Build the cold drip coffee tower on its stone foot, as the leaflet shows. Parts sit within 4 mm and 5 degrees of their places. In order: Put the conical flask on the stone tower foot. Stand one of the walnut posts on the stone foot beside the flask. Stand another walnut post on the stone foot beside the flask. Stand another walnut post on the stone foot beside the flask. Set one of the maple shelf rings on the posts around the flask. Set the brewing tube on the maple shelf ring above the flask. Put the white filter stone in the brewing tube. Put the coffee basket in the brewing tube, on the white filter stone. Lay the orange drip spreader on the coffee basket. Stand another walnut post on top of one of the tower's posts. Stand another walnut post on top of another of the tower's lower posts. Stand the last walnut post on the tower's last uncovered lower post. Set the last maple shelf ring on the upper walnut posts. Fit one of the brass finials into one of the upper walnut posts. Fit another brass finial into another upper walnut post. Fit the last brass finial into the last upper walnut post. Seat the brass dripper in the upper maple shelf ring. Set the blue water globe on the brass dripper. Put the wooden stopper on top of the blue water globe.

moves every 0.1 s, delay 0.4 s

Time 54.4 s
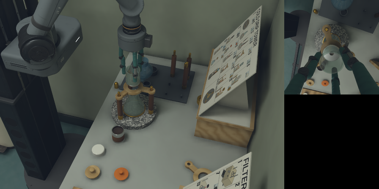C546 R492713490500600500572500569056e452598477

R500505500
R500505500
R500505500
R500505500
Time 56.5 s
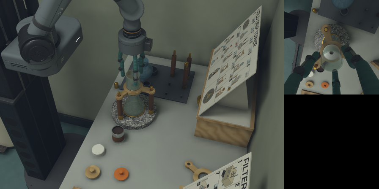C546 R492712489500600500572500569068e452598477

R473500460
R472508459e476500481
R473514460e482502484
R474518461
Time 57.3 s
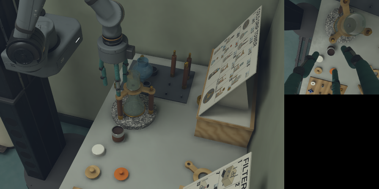C546 R474710463500600500572500569068e434593463

R481537471
R484540475
R487543480
R490544484
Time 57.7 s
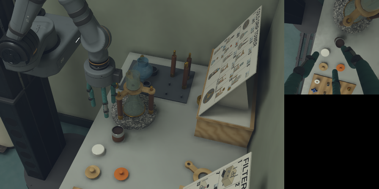C546 R464723448500600500572500569068e437598455

R494542490
R498537495
R500524498
R501511500
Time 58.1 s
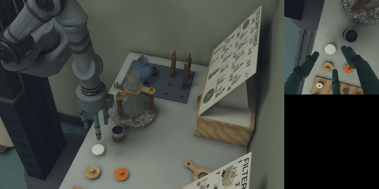C546 R458742439499600500572500569068e446610444

Re491504504
Re491502504
R500500500
Re491501503
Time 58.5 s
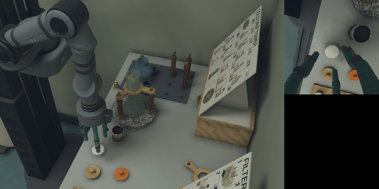C546 R457753438500600500572500569068e451621441

Re491501503
hold
hold
R500508500
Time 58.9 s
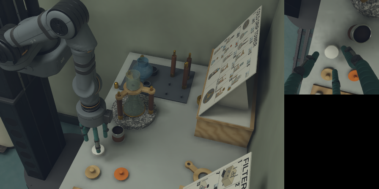C546 R457753438500600500572500569068e451621441

R500517500e515516495
R500523500e518522493
R501525500
R500521500
R500514500
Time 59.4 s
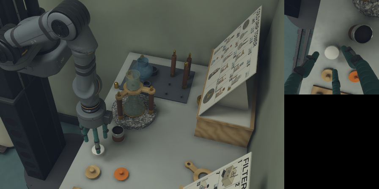C546 R457757438500600500573500569068e454624440

R500507500
R500503500
hold
hold
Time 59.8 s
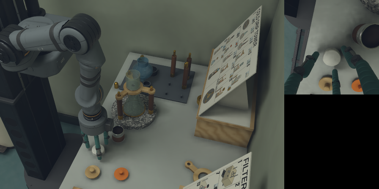C546 R457766438500600500572500569068e459633438

R500499500500500500476
hold
R500500500
hold
hold
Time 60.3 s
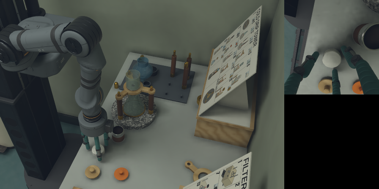C546 R457767438500600500572500569068e459633438

hold
R500498500
R500485501500500500495
R501469503
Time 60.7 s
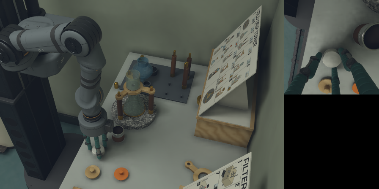C546 R457767438500600500572500569048e459633438

R504457508
R509452514
R513451520e482457528
R515453524e476462530
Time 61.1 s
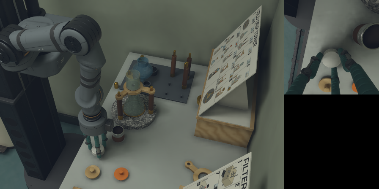C546 R457762438500600500572500569048e457627439

R517455527e474467531
R519457530e479472527
R522459532501500500500
R523461534
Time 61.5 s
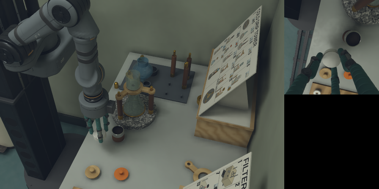C546 R463739446500600499572500569048e448608450

R523464536
R524465537
R526467538
R527470540
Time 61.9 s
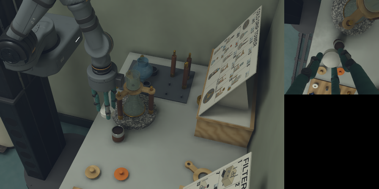C546 R470723457500600499572500569048e440597461

R527476541
R526483540
R521497532
R514509520
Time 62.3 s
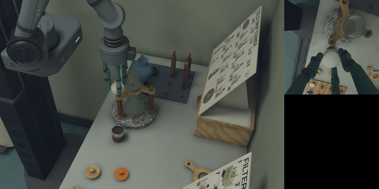C546 R482706475500600500572500569048e439592468

R507512509
R502510503
hold
hold
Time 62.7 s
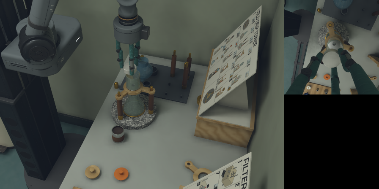C546 R491703488500600499572501569048e447594475

hold
R500501500
R500504499
R500506499
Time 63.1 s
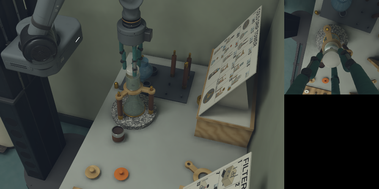C546 R492707490500600500572500569048e448595475

R500506500
R500505500
R500505500
R500505500
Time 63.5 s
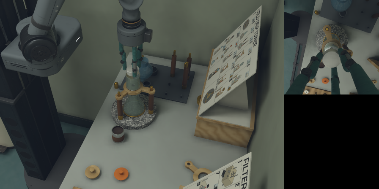C546 R492709489500600500572500569048e449595476

R500504500
R500502500
hold
hold
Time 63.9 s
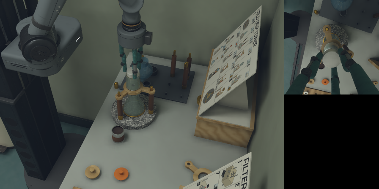C546 R492711489500600500572500569048e451596476

R500500500500500500512
hold
hold
hold
hold
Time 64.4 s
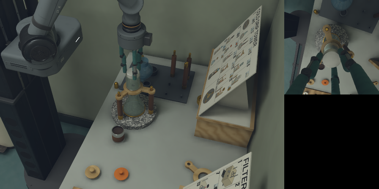C546 R492711489500600500572500569048e451596476

hold
hold
hold
R498491496500500500506
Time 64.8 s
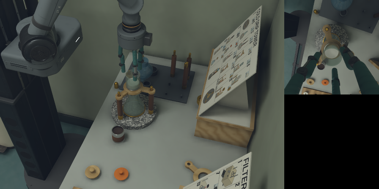C546 R492711489500600500572500569060e451596476

R495483490500499500500
R489485476500497500500
R484493463500496500500
R482505457500495500500
R482515457500494501500
R483524461499493501500
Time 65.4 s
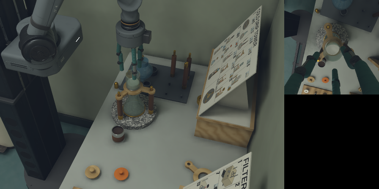C546 R488706482500600500570500571066e446594473

R485531465499493500500
R488537471500493500500
R490542476500494500500e518521486
R493545483499494500500e522527489
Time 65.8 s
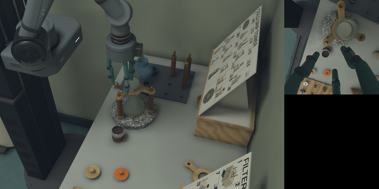C546 R481714465500600500563500578066e442594465

R495546488499495499500e526531490
R497542493499496499500
R499537497500497499500
R501524500500498499500
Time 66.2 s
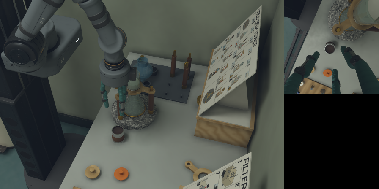C546 R477730456499600500556500583066e450604458

R500511500
hold
hold
R500500500
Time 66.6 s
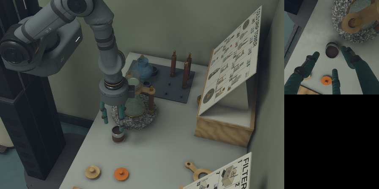C546 R476746454500600500552500585066e460615456

hold
R500502500
R500507500
R500514500
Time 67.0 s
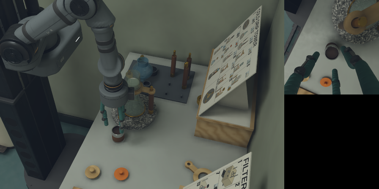C546 R476746454500600500552500585066e460615456

R501519500
R501521500
R500518500
R500513500
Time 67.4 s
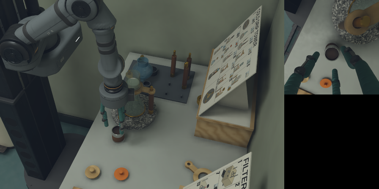C546 R476750454500600500552500585066e462618456

R500506500
hold
R500500500
hold
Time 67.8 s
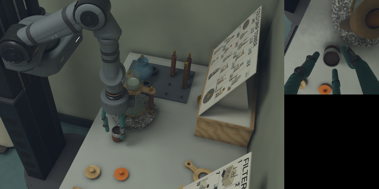C546 R476757454500600500552500585066e466625455

R500500501500500500478
hold
R500500500
hold
hold
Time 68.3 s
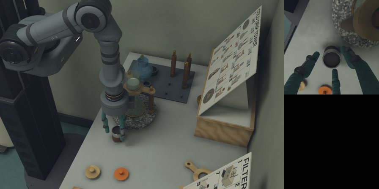C546 R476758454500600500552500585066e466625455

hold
R500498500
R500487500500500500494
R500473501
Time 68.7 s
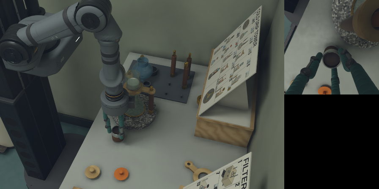C546 R476758454500600500552500585048e466625455

R500461502
R501454504e465466506
R503451507e460467509
R503450509
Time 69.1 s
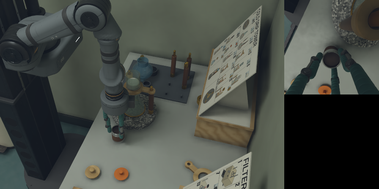C546 R476752454501600500552500585048e463620456

R505451512
R507453515
R508454519
R509456522
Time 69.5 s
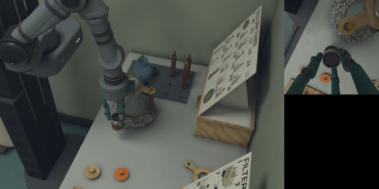C546 R477734456501600500552500585048e449605459

R511458525
R513460528
R514463531
R515467535
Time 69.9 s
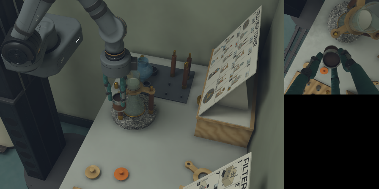C546 R480713463501600500552500585048e438595464

R516477537
R516488536
R513503528
R507515517
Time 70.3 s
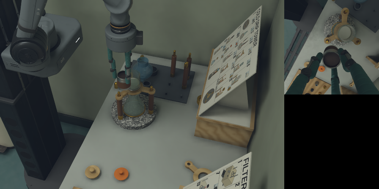C546 R485696475501600500552500585048e435591468

R503516508
R501511502
R500505500
hold
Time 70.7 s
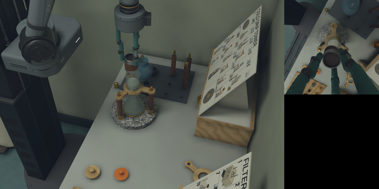C546 R491694488500600499552501585048e442592473

R500500500
hold
hold
R500502500
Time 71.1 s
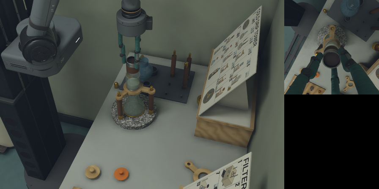C546 R492698490500600500552500585048e443593474

R500505500
R500506500
R500505500
R500505500
R500506500
R499506500
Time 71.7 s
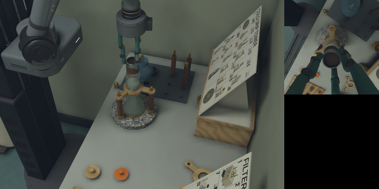C546 R492699490500600500552500585048e444594474

R500505500
R500505500
R500505500
R500505500
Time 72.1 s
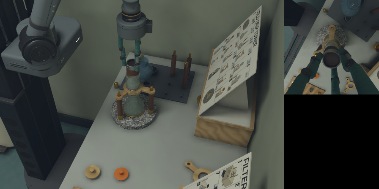C546 R492702490500600500552500585048e445594474

R500506500
R500506500
R500505500
R500505499
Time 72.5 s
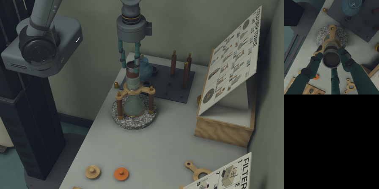C546 R492704490500600500552500585048e447595475

R500505499
R500506500
R500506500
R500505500
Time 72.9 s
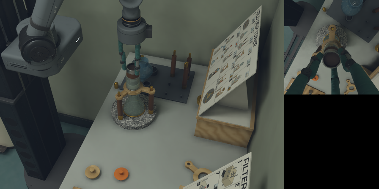C546 R492707489500600500552500585048e448596475

R500505500
R499505500
R500505500
hold
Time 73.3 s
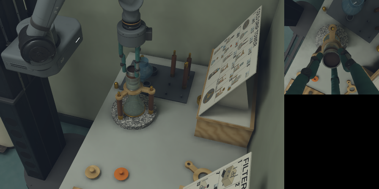C546 R492709489500600500552500585048e449597476

hold
R500501500500500500512
hold
hold
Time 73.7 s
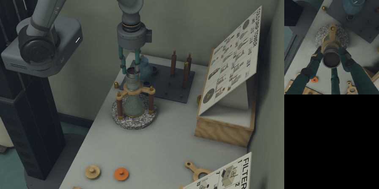C546 R492711489500600500552500585048e450597476

hold
hold
hold
R500487500
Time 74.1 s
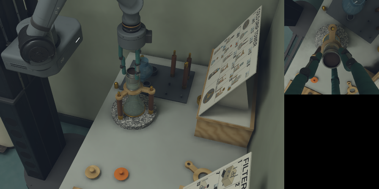C546 R492711489500600500552500585059e450597476

R500475498
R498476487
R496485474
R495496460
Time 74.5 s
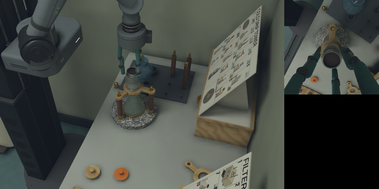C546 R492709489500600500552500585060e449596476

R494506451
R493514448e497506479
R492518449e499508479
R493520450e502510478
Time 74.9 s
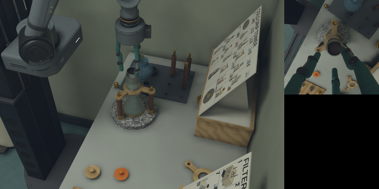C546 R490702479501600500552500585060e443594470

R494522451
R494525451
R494527453
R494529454
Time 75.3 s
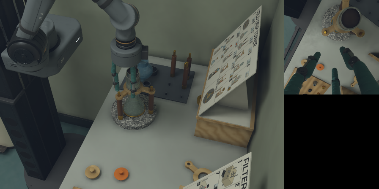C546 R487710457500600501552499585060e443597460

R494531455
R495533458
R495536460
R496540463
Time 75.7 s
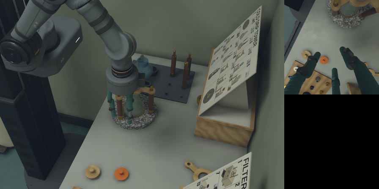C546 R484721436500600501552499585060e447603449

R497542468
R498542477
R499538487
R500525495e505520494
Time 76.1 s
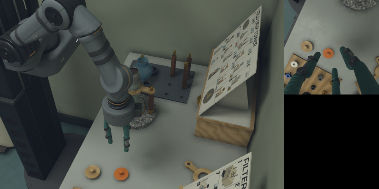C546 R481740417500600501552499585060e452615435

R501512499e501512499
hold
hold
hold
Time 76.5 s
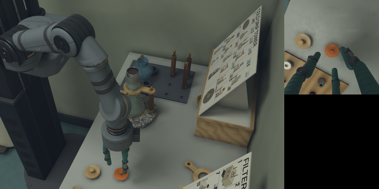C546 R480753412500600501552499585060e456628428

R501500500
R500502500500500500470
R500508500
R500515500
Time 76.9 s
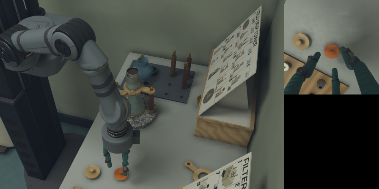C546 R481754412500600500552500585060e456629428

R500520500
R500522500
R500519500
R500514501
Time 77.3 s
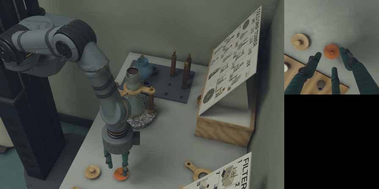C546 R480757412500600500552500585048e457631427

hold
R500502500
hold
hold
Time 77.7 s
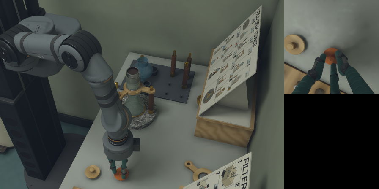C546 R480765412500600500552500585030e460638426

R500500500500500500479
hold
hold
hold
hold
